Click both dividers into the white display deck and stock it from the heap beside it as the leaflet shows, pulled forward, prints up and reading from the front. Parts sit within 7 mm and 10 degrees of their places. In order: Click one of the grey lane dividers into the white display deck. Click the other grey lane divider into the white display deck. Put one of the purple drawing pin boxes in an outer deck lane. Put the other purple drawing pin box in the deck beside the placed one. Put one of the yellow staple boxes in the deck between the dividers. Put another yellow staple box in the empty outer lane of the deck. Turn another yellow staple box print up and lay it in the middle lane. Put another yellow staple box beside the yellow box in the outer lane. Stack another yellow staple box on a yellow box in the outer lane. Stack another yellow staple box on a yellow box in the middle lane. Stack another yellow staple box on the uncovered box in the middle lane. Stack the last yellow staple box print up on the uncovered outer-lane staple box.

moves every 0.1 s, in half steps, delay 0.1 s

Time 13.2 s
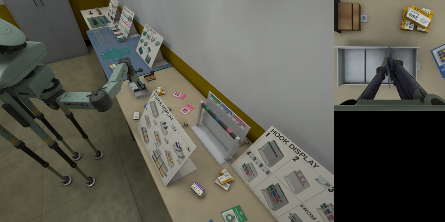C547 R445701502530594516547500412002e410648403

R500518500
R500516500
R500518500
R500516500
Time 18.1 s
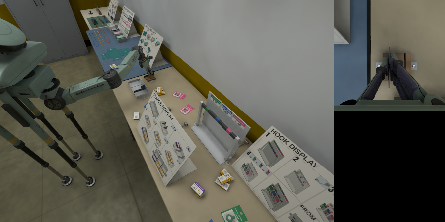C547 R460703553531594516546500411003e411651458

hold
hold
hold
R500480500
R499456498
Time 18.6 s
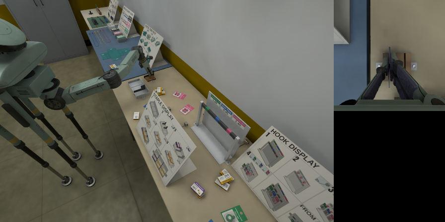C547 R460703553531594516546500411002e411650459

R492430492
R483420479
R464436451502500501500
R445464422503500503500
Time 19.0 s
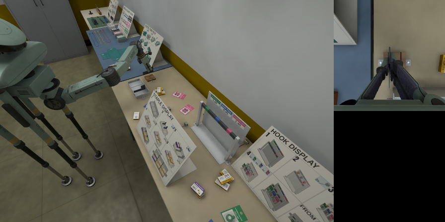C547 R458688550532593516546500411002e411643452

R434488407503498503500e514490381
R431500404
R430508406497500503500
R432516407495502503500
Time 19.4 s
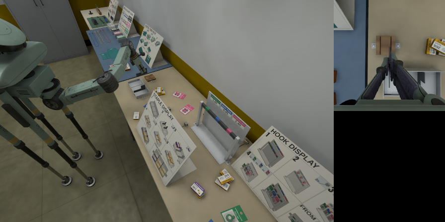C547 R444685530531593519547502412002e413640427

R451536430493500502500
R471554457496500501500
R490554483
R499542496
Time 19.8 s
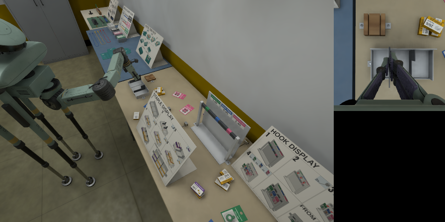C547 R435693518531594516546500411002e412642417

R502522501
hold
hold
hold
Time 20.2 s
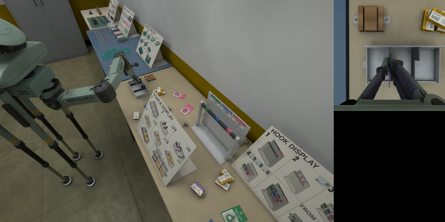C547 R436697518531594516546500411002e413644418

R503502503
R509502505499500502500
R507508504
R502514501
R500518500
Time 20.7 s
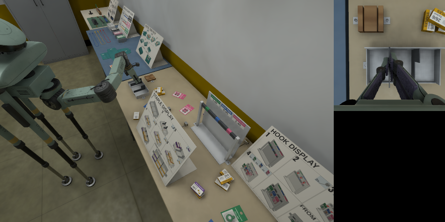C547 R436698518530594516546500411002e413644418

R500518500
R500516500
R498516499
R498518499
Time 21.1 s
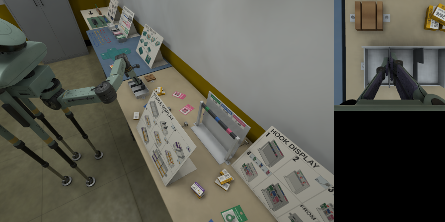C547 R436702518530594516546500411002e413646418

R498516499
R500518500
R500516500
R500506500
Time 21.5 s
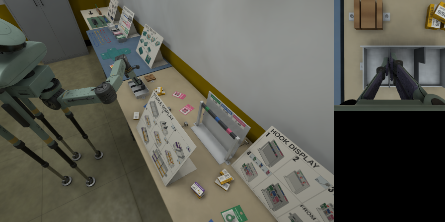C547 R436703518531594516546500411002e413646418

R500496500
R500494500
hold
hold
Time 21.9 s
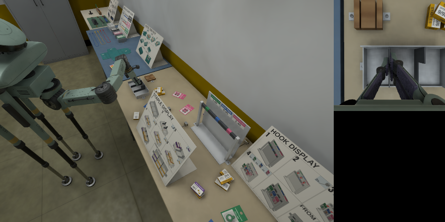C547 R436703518530594516546500411002e413646418

R500498500500500500518
R500500500
hold
hold
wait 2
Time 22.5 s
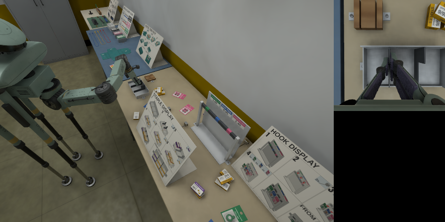C547 R436703518531594516546500411009e413646418

hold
hold
hold
hold
R500482500
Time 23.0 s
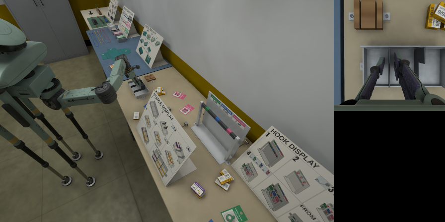C547 R436703518530594516546500411024e413646418

R500460500500500500540
R502432492500504500540
R508420479501510502540
R519436445507526504540
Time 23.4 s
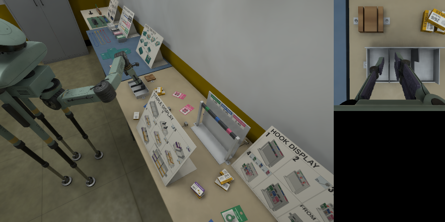C547 R436695517531594516545500411030e412642418

R531458411511542505540
R538476394513550506500e475500416
R539480390513552506500e472504415
R536484392511552505500e468504421
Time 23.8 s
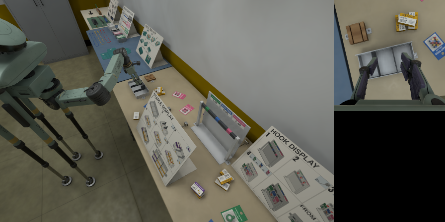C547 R443684499531594514516509402068e407639400

R536486392511552505500
R534486399512548503500
R531488409512542503500
R523490432508532502500
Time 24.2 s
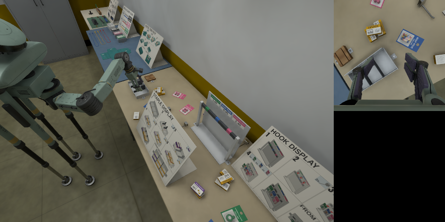C547 R451680477533594511479518404077e399640385

R517494453506522502500
R509496475502512501500
hold
hold
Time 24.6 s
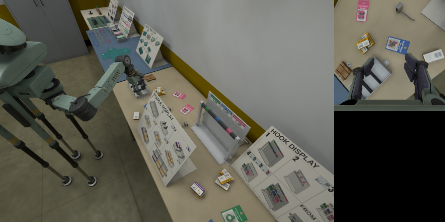C547 R454679468533594510466522409077e397640381

hold
B503500503
B512501512
B525503525
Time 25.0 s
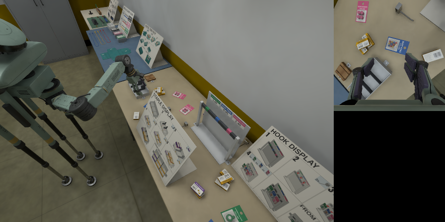C547 R455679469533594510466522408077e399640383

B538506539
B548508550
B556509558
B562510564
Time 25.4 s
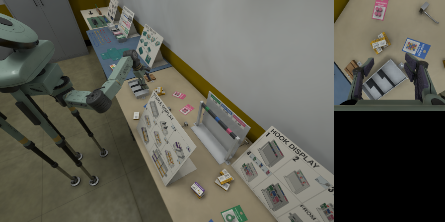C547 R464679490532594513476522405077e416640398

B564511566
B563511566
B560511563
B553509555
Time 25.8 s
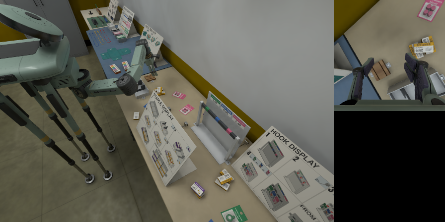C547 R476679538528594519497521402077e452639442

B545507547
B534505536
B521503522
B508501509
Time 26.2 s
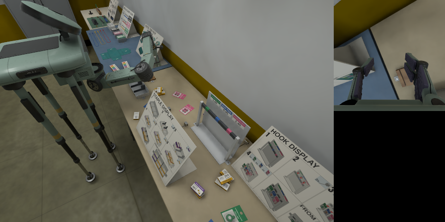C547 R479680567526594523509521403077e465639465

hold
hold
hold
hold
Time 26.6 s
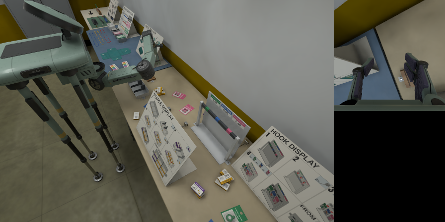C547 R478679568526594523510521403077e465639465

hold
hold
R521506489493514502500
R542512474486530506500
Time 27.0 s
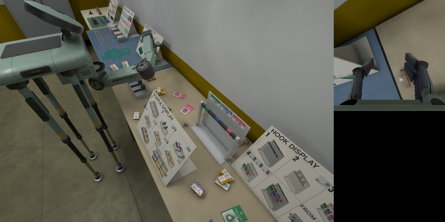C547 R479679568526594523509521403077e465639466

R564516455479546508500
R580518440473556506500
R591518423472558502500
R590516411474554496500
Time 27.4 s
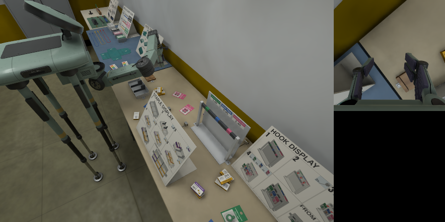C547 R493683558525597498474505403077e464635471

R588514399477550493500
R581512395480542493500
R573510391484536491500
R569510387487530491500
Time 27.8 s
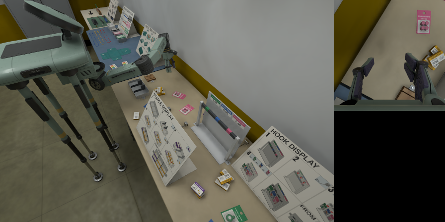C547 R512686537524594474443492418077e464634467

R564508386488524492500
R564506383488522492500e493510454
R562504386491520492500e493508456
R559506386491520492500
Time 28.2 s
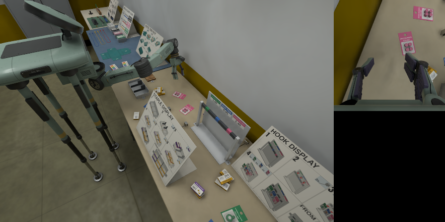C547 R526687513523590463429490431077e462635458

R560504382492520491500
R559504386492518491500
R561506383491518489500
R561506383491518489500
